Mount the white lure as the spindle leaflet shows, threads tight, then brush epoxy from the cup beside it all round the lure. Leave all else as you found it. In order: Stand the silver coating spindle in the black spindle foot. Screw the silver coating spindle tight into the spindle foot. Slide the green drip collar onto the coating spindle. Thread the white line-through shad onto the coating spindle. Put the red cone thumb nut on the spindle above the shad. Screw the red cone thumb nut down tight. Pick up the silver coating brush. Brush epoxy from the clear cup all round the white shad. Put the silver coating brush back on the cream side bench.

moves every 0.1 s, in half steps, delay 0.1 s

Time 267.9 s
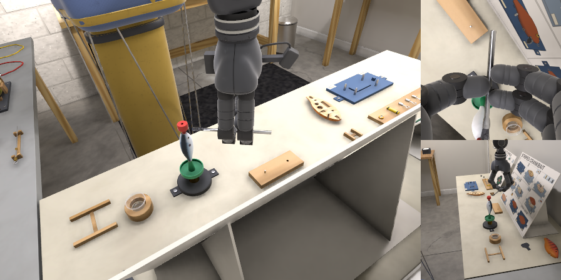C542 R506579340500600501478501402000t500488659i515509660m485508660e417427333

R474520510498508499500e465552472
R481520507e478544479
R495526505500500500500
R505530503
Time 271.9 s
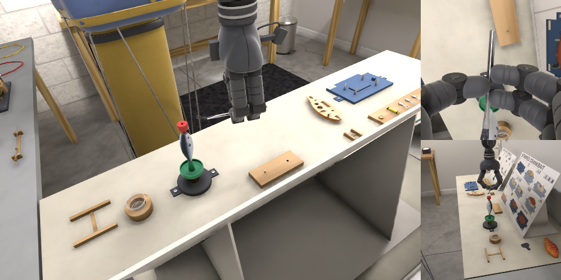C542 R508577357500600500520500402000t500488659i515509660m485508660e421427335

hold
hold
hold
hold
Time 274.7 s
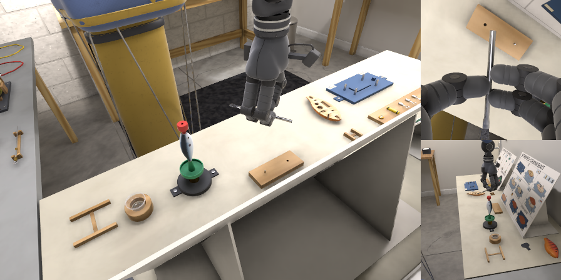C542 R523587364500600501440500420000t500488659i515509660m485508660e434443334

R553540527498592499500e543578506
R553540527499592498500e542578509
R555540526499592498500e538574510
R553540527498592499500
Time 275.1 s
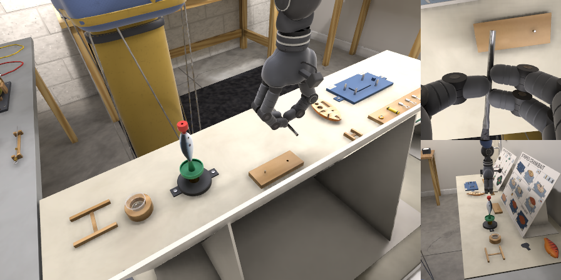C542 R535596369500600501403500477000t500488659i515509660m485508660e443458336

R553540527498592501500
R554540528500592500500
R553540527499594498500
R553540527498592499500
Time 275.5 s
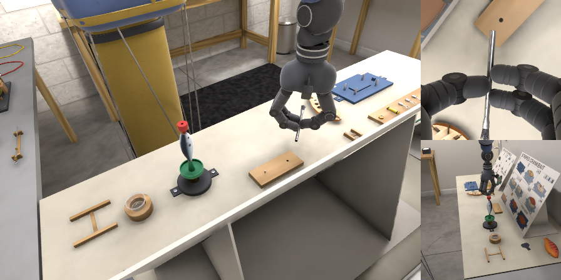C542 R546605374500600501410499544000t500488659i515509660m485508660e452474340

R546540522498580499500
R539542520498566499500e533556528
R522542512498540499500
R508542508500516500500
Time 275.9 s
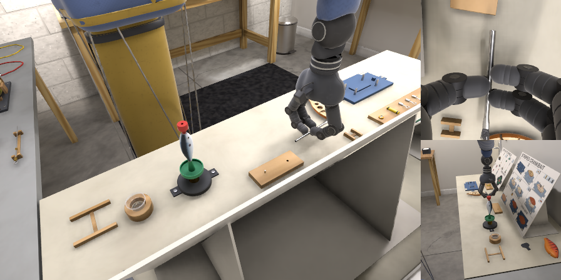C542 R556615378500600500446500584000t500488659i515509660m485508660e459489345

R501534502
R499524502
R501510502
R501502502498500499500
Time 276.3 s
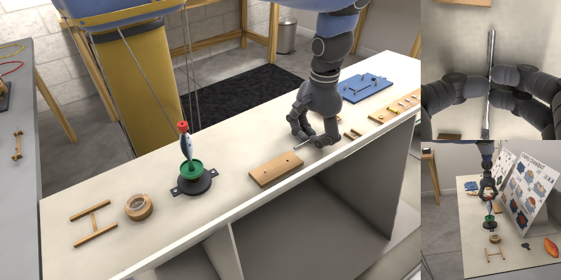C542 R556622378500600501449499586000t500488659i515509660m485508660e461494347

hold
hold
Rt500505498i500495497m500493495
Rt500502499i500498499m500497498
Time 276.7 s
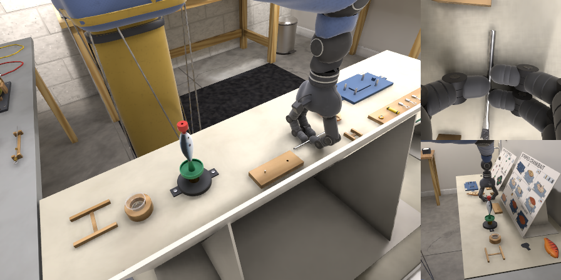C542 R556622378500600500449500586000t500488659i515509660m485508660e461495347

Rt500499500i500501500m500501500
Rt500497500i500502500m500502500
Rt500496500i500504500m500504500
Rt500495500i500506500m500506500
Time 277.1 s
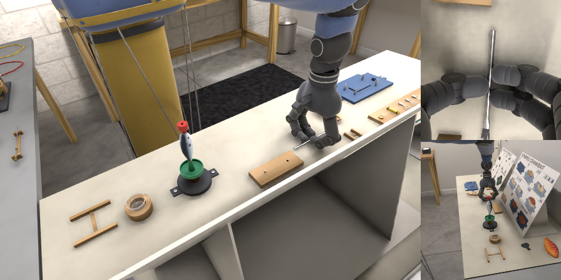C542 R556622378500600500449500586001t500486659i515510660m485509660e461495347

Rt500488501i500513500m500514500
Rt500481500i500518500m500521500
Rt500482503i500520502m500520502
Rt500487502
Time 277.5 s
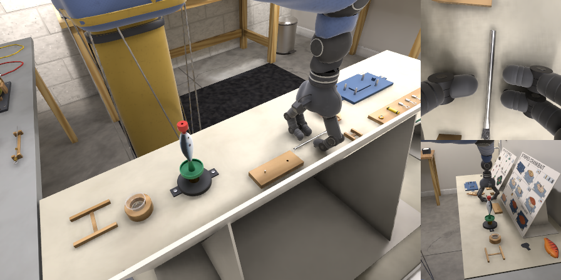C542 R556622378500600500449500586025t500474659i515522660m485522660e461495347

Rt500491502m500506501
Rt500493501m500504500
Rt500496500
hold
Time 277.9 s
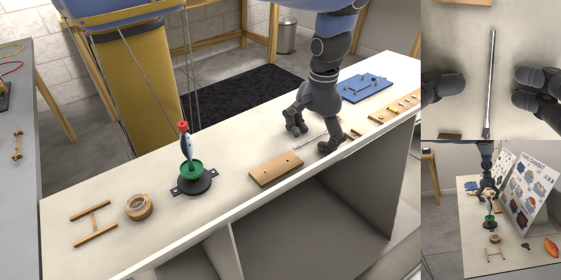C542 R556621378500600500449500586052t500460660i515535661m485535661e461494347

R499498502
R499486502t500501500i500501500m500501501
R501470502t500502500i500502500
R501444502t500503500i500501500m500499500
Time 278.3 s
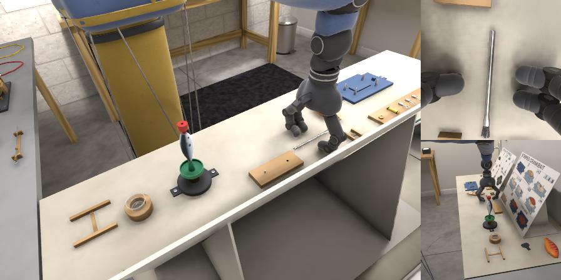C542 R556620378500600500449500586054t500460660i515535661m485537662e460494347

R501420504t500503500e503432495
R499402504i500499500e503404497
R501396502e501408496
R501412502e498422499
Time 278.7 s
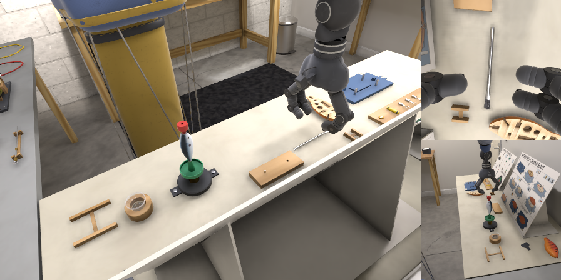C542 R556606378501600499449501586051t500463660i515536661m485536661e460480345

R501436502e507432509
R501466502e504458505
Re503486503
hold
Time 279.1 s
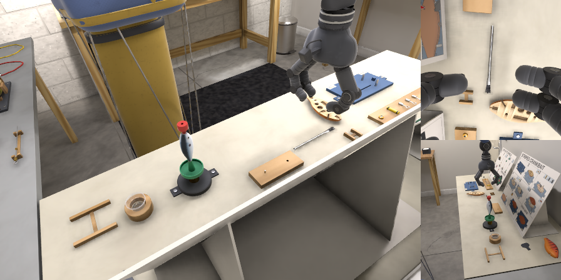C542 R556592378500600500449501586050t500463660i515535661m485536661e460466346

hold
hold
hold
hold
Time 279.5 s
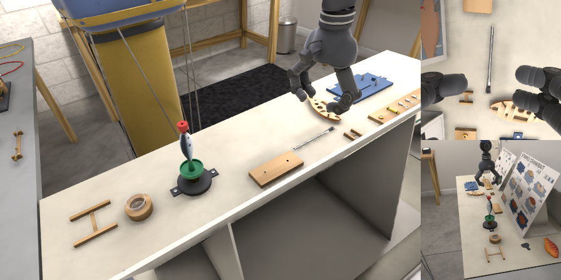C542 R556592378500600500449500586050t500463660i515535661m485536661e460465346

hold
hold
hold
hold
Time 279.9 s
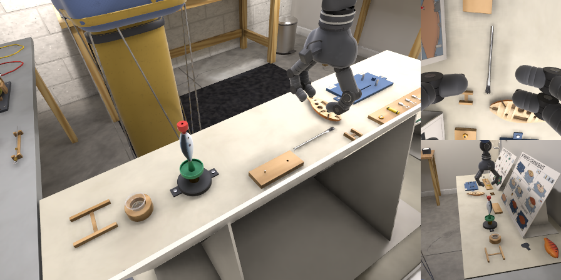C542 R556592378500600500449500586050t500463660i515535661m485536661e460465346

hold
hold
hold
hold
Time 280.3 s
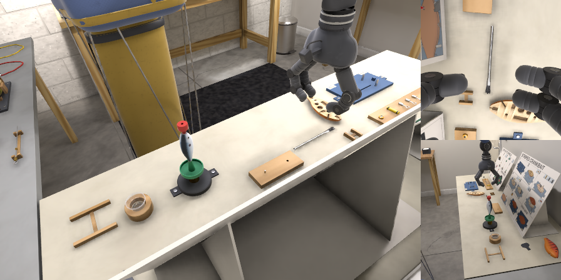C542 R556592378500600500449500586050t500463660i515535661m485536661e460465346

hold
hold
hold
hold
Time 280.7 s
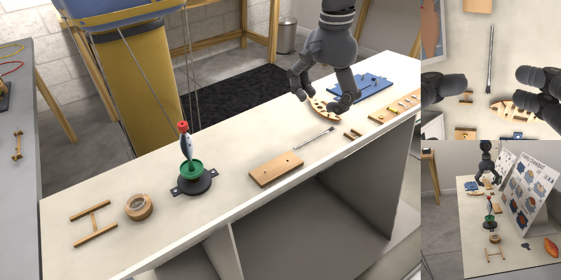C542 R556592378500600500449500586050t500463660i515535661m485536661e460465346

done
